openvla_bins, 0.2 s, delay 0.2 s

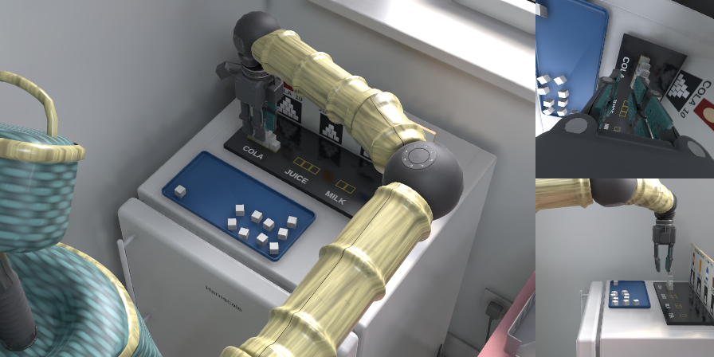R -16 -108 1784, 1 65 76, 60 -62 52, 24. Base. Camera 2236, 0 -65 -76

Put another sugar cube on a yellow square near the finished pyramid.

100 151 120 128 128 128 54 128 128 128
